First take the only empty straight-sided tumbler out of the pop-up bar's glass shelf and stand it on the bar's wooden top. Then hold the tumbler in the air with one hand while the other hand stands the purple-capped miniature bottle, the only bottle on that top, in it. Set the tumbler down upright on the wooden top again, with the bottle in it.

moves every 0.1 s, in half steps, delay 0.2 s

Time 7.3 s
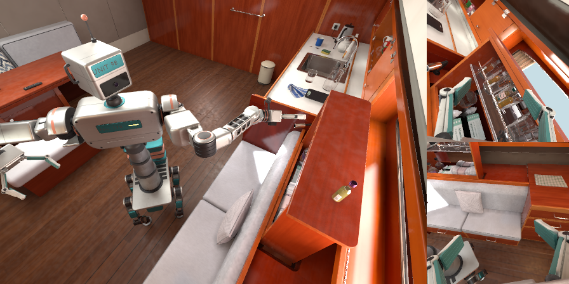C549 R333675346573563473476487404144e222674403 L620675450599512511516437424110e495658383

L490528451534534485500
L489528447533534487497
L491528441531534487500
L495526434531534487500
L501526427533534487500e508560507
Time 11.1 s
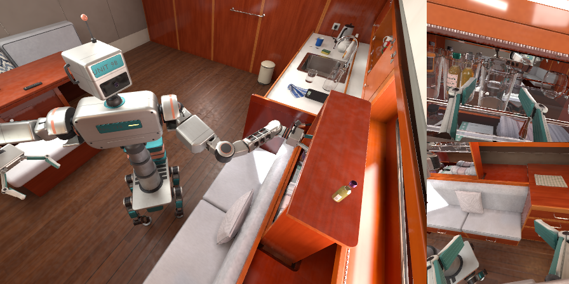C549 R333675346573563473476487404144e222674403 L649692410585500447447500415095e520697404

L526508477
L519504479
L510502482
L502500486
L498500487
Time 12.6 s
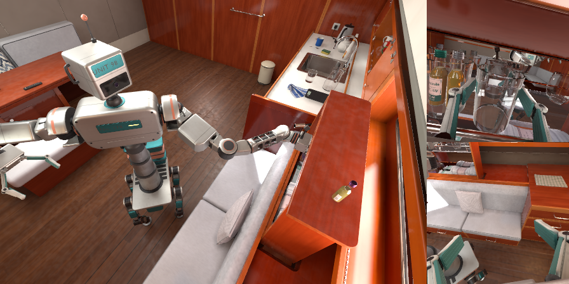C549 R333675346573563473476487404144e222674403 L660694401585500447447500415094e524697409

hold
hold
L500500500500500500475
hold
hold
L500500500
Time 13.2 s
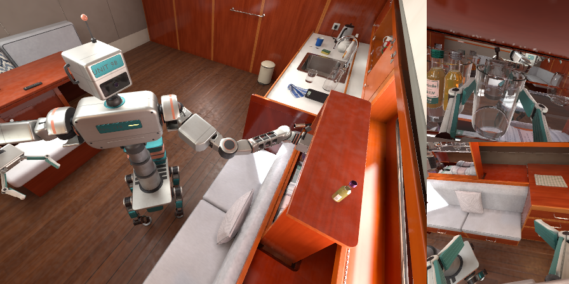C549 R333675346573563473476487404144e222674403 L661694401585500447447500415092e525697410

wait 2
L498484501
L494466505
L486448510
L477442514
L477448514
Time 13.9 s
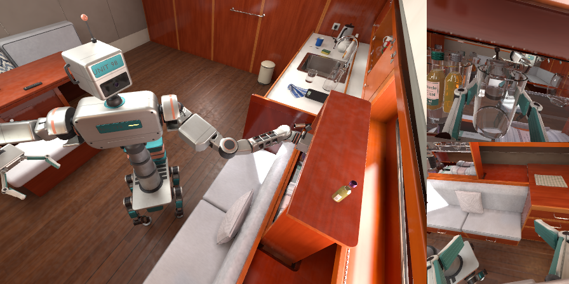C549 R333675346573563473476487404144e222674403 L661692401585500447447500415081e524696410

L483460509
L490478505
L497490503
hold
hold
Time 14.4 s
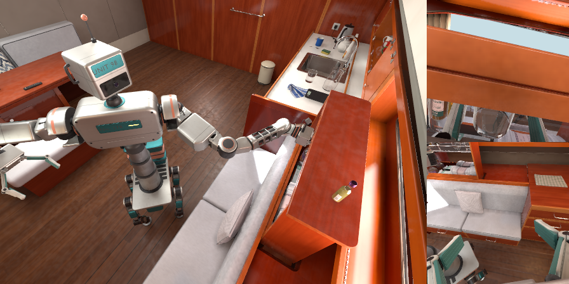C549 R333675346573563473476487404144e222674403 L657682403585500447447500415081e523691407

L483500509
L464500522
L446500532
L439498536
L436498539
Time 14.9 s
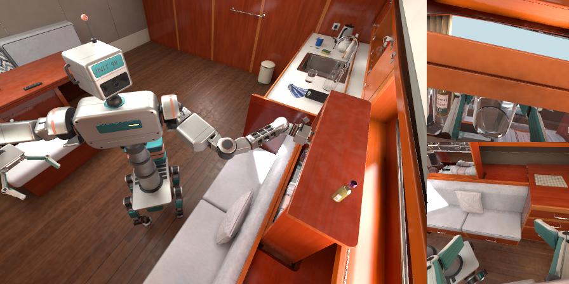C549 R333675346573563473476487404144e222674403 L653682405585500447447500415081e522691405

L433500540500500500500
L433500540
L431500540
L426500544
L418498548e483482480
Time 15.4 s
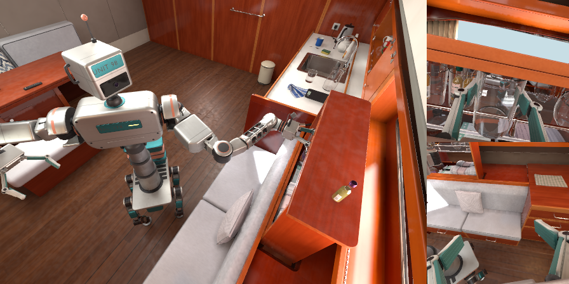C549 R333675346573563473476487404144e222674403 L640682414585500448448500415081e517690399

L411494550e483480480
L409486545
L419460519
L433430488
L448404459
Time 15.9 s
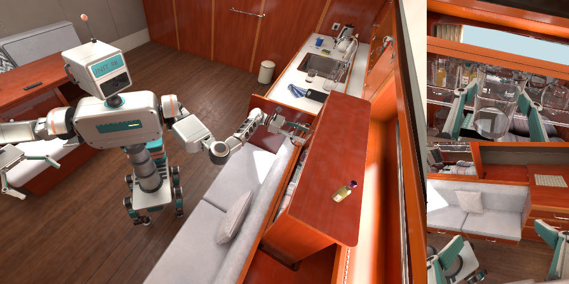C549 R333675346573563473476487404144e222674403 L622681424585500448448500415081e512686394

L456392445
L460388440e449462461
L462386438e452466466
L462386438e453470469
L463386436
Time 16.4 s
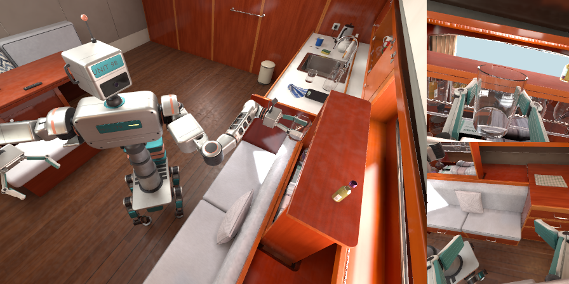C549 R333675346573563473476487404144e222674402 L611661415585501448448500415081e504677386

L467392431
L478404422
L504434405e470510482
L529466392e486540490
L550494384
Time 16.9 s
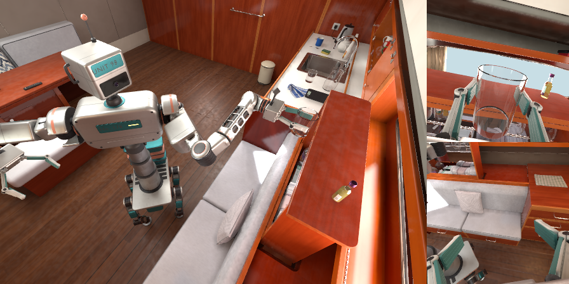C549 R333675346573563473476487404144e222673403 L604638401585501448448500415081e494670380

L557506381
L555510389
L550508398
L540508418
L531506438e513520506
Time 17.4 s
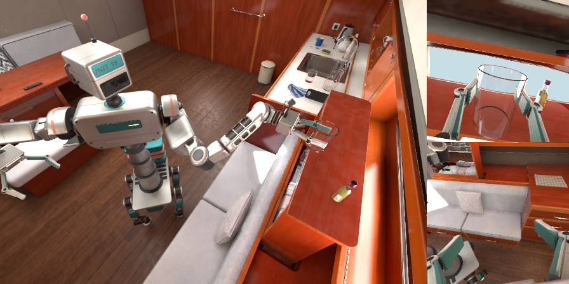C549 R333675346573563473476487404144e222673403 L614636376585500447447500415081e492678379

L519504466
hold
hold
hold
hold
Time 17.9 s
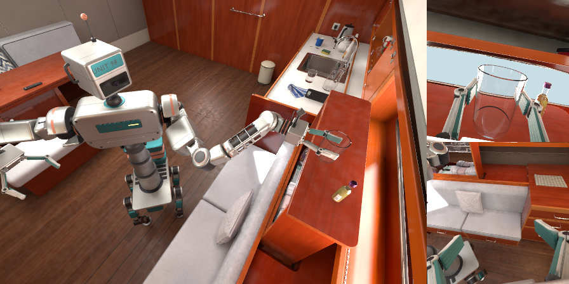C549 R333675346573563473476487404144e221673403 L619637366585500448448500415081e494681380

L507512498
L512526493
L515538492
L513540491
L507534496
L502526499
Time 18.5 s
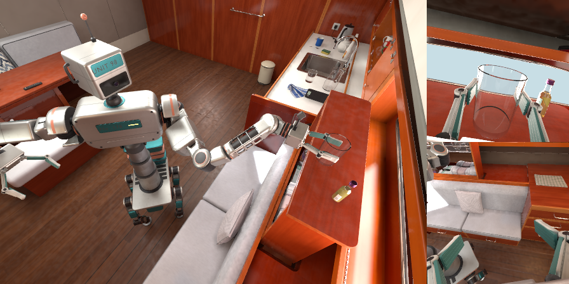C549 R333675346573563473476487404144e221673403 L621642365585500447447500415081e495684381

L500516500
L500508500
hold
hold
L500502500500500500527
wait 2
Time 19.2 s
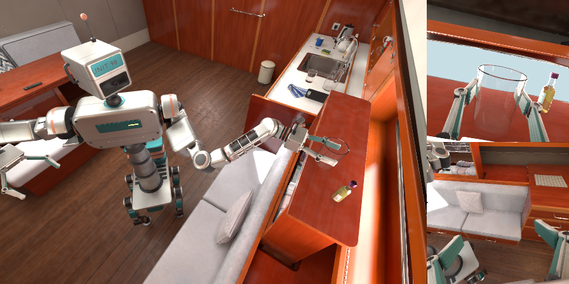C549 R333675346573563473476487404144e221673403 L622646364585500448448500415081e495687381

hold
hold
hold
L490500505
L472498517
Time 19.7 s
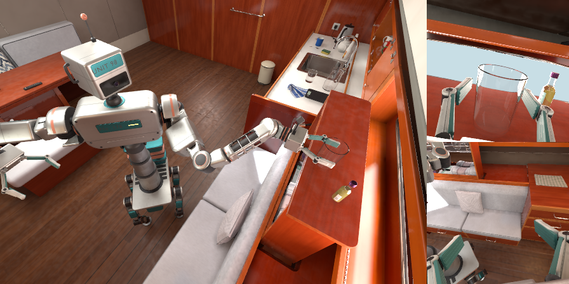C549 R333675346573563473476487404144e221673403 L622646364585500448448500415108e495687381

L446496532
L423494546
L406492547501500502495e444492472
L397492536504502507500e434482469
L403490497510504516481
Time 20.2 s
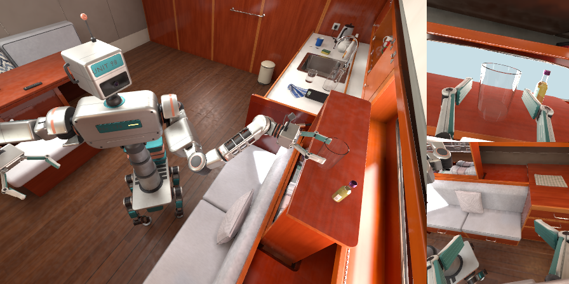C549 R333675346573563473476487404144e221673403 L613646370585500448448500415108e490687378

L414488447517508526500
L429488403524512532484
L442488382526512537500e443400487
L466494379526512537493e461390498
L500498383525510535500e497396511
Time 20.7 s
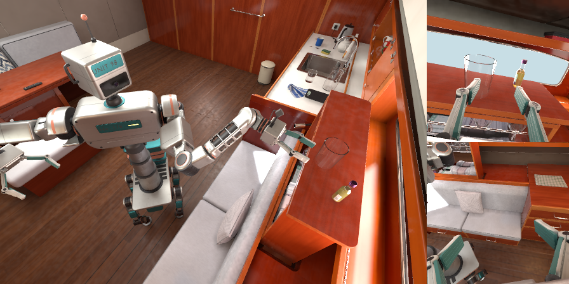C549 R333675346573563473476487404144e222673403 L594644363581517444443501418075e476679372

L534506395521508527500e530408524
L564512413516506522500e561428533
L568514433510506516500e567450535
L556510454505504510500
L535508473
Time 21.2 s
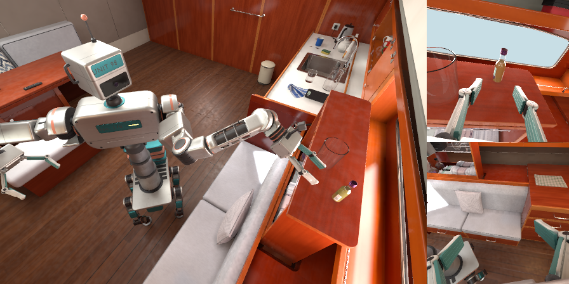C549 R333675346573563473476487404144e222673403 L597644340571544445438501421070e476658375

L519504487
L508502494500502500500
hold
hold
hold
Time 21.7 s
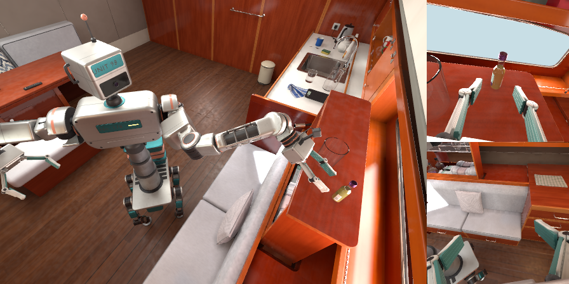C549 R333675346573563473476487404144e222673403 L603645335569547444437500422070e484655379

L511506491500500500497
L524514482500500500495
L538522472
L546526466500500500496
L549528463
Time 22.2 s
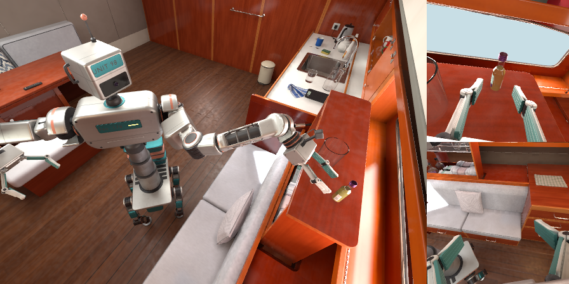C549 R333675346573563473476487404144e222673403 L605646334568547444437500423065e486655380

L547526462
L538520470
L528514477498500499500
L514508488
hold
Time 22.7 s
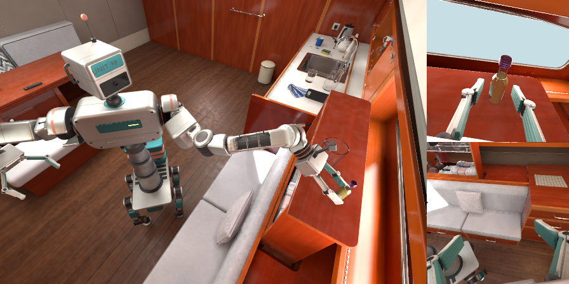C549 R333675346573563473476487404144e221673403 L615652326568548445437500423063e497657385

L501500498
L500498500500500500460
L500498500500500500460
L500500500500500500460
L500500500
L500500500500500500471
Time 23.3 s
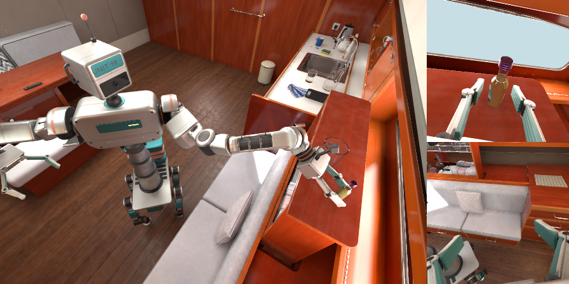C549 R333675346573563473476487404144e222673403 L616652325568547444437500423062e499657386

hold
hold
hold
hold
hold
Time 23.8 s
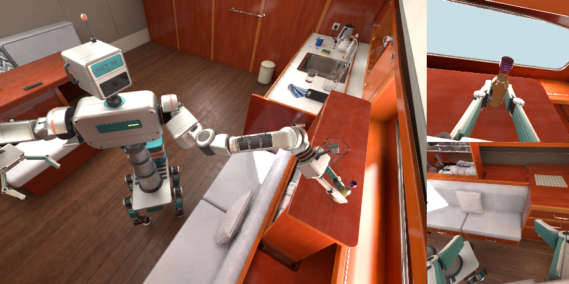C549 R333675346573563473476487404144e222673403 L616652325568547444437500423029e499657386

R518492497500500500486 L495482503500502500500
R537484495502498501462 L484466504500506500500
R564472490502498499500 L460460507500518500500
R582464485502498499460 L433470507500530500500
R599456484502498499475 L414482507500542500500
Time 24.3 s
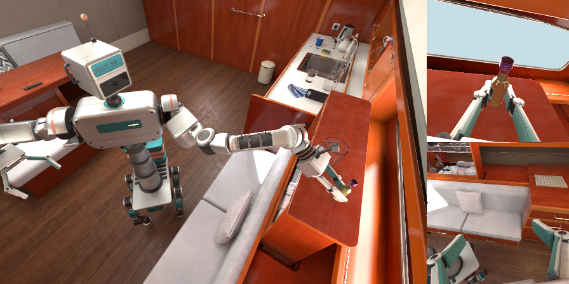C549 R335674346573563474476487404127e223674398 L616650326568547443436500423029e499656386

R610454483502496499474 L407490509500546500500
R617452487502496499500 L405496511502550501500
R612456490502496499500 L411498511502548501500
R579470495 L434498509501534502500e475444513
R540484498e534484471 L465498504501520502500e478438523
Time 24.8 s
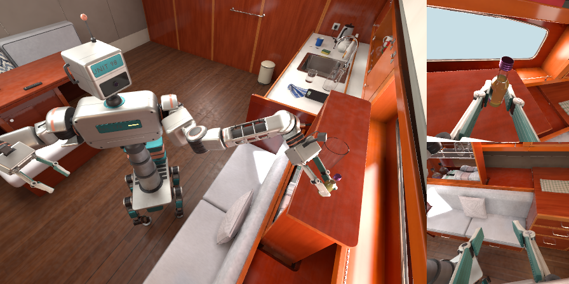C549 R356666342574563477479490403066e240674367 L599646327550546427418500443029e489649383

L487500502e483432528
Le484430533
Le485432535
Le488434538
Le491436543
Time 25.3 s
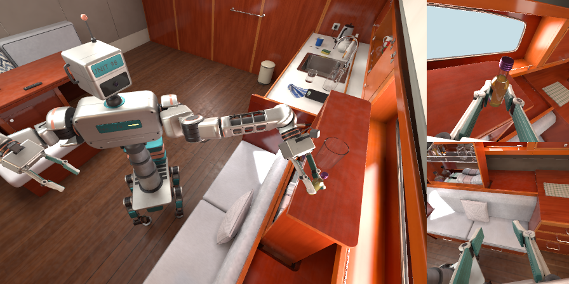C549 R366661341575563479480490402066e249671358 L591645329538547420410500457029e485636387

R500500500 Le496438547
Le501442551
R506498500501500498494 L495498503500502500500e505446554
R540486498 L470498503500516500500e503450553
R579474495502498499500 L437498508500532500500e499452552
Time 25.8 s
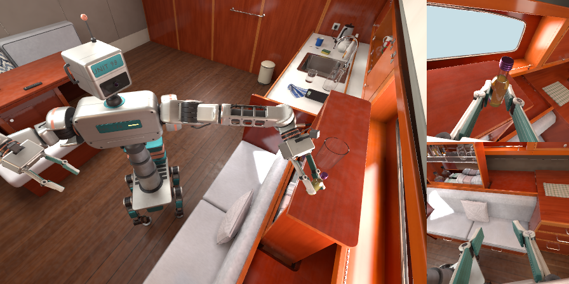C549 R366662341575563478480491403066e249671358 L591646328538547420410500457029e483622396

R612464496 L412498509500544500500e496456547
R622464497504496499500 L403502510502548501500e497460545
R623464502 L392504511502550501500
R622466506502496499500 L383508513502550501500
R623468508 L373516512499550502500e490466545
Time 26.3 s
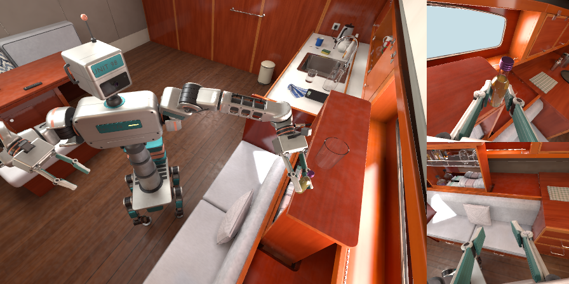C549 R381657341575563481481492402060e264665348 L578646330521546414403500476029e483612407

R624470511501498496500 L367526512501548502500e488462553
R624474513503498497500 L363532511501548502500e486462554
R623474516 L360534514502546501500e481468542
R623476516503498497500 L361536518502546501500
R624478517501496496500 L361538523502544501500
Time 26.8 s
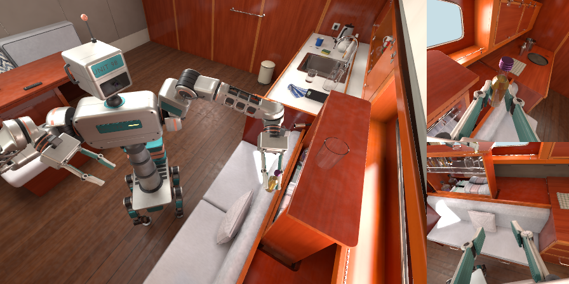C549 R408650342576563484484495402060e289656340 L552649332491547412401500511029e479604417

R626480520 L364538528501544502500
R625480523501496496500 L365538532501544502500
R622482527503498497500 L367538539500546500500
R622484527503498497500 L368538543500546500500
R622486527503498497500 L370540548500546500500
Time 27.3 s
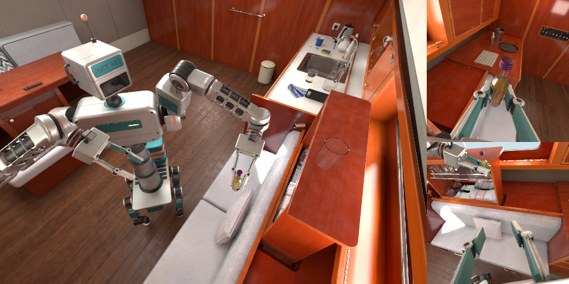C549 R434645346577563487486497401060e313649340 L523657337464547419409500541029e473599422

R621488528 L374538551501546502500
R611488527501498498500 L384536552501542502500
R597490525501498498500 L397532550501538502500
R572490518 L421526539502530501500
R548494513501498496500 L444520527502522501500
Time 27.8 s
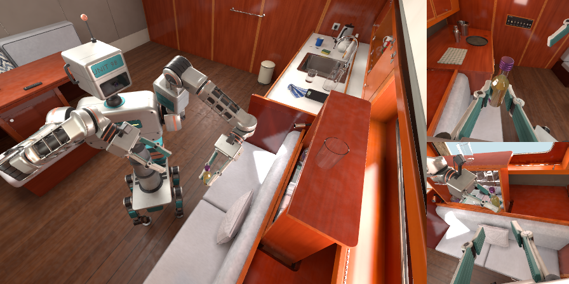C549 R460643351577562490488499401060e337643347 L496665347440547435427501568029e468597425

R525496506 L471510514
hold
L497500503500502500500
hold
hold
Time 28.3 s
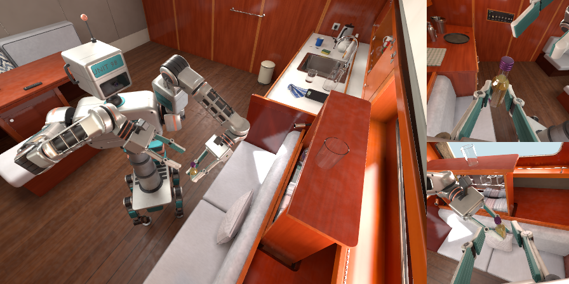C549 R471641354578562491489500401060e346642351 L484669352431547445437500578029e465596425

R516510496500500500496
R533522495500500500489
R551538497
R557542497500500500497
R551538497e542526513
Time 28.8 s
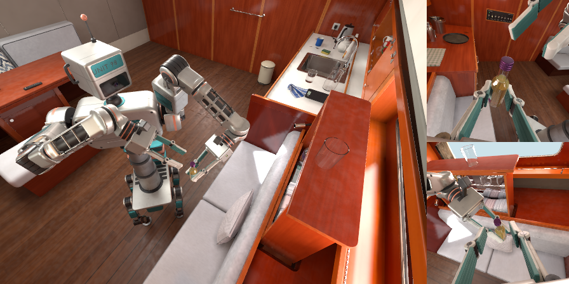C549 R473643354578561491489500401049e348643351 L484669353431547445438500578029e465596425

R537528495 L500500500
R521518498
hold
hold
R500498500500500500462
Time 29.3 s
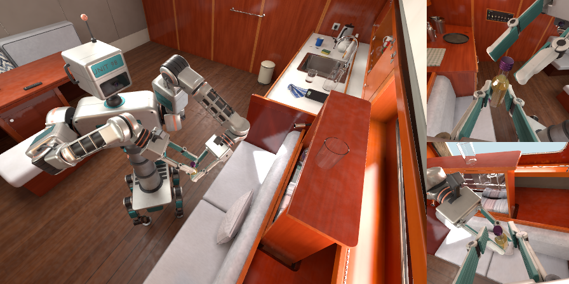C549 R482650353578562491489500401046e356647354 L484669353431547445438500578029e465596425

hold
hold
R500500500
hold
hold
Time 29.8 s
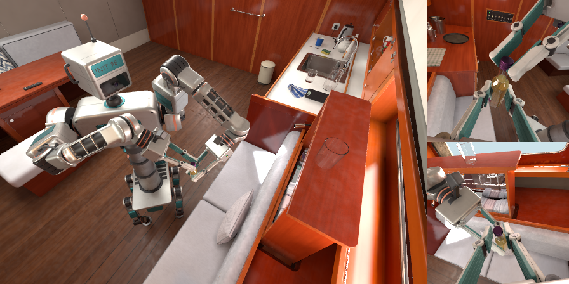C549 R483650353578562491489500401018e356647354 L484669353431547445438500578029e465596425

hold
hold
L500500500500500500540
L500500500500500500540
L500500500500500500540
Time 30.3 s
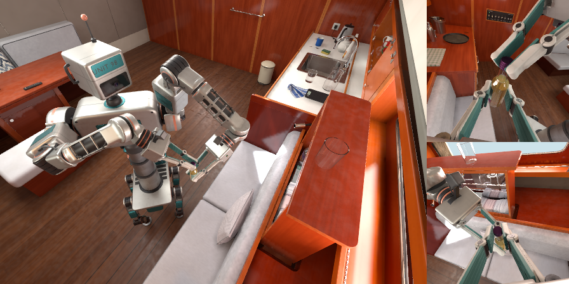C549 R483650353578562491489500401018e356647354 L484669353431547445438500578029e465596425

L500500500500500500535
hold
hold
L508500507500500500503
L524500518500498500500
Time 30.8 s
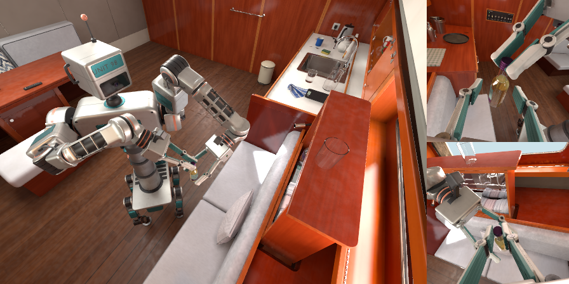C549 R483650353578562491489500401018e356647354 L484669353431547445438500578069e465596425

L548496527500494500507e523502507
L572490532502488501500e527504508
R500500500 L591482524502480499510e525504506
L604474509504470499500e521502506
L610466496504462499509e516500509
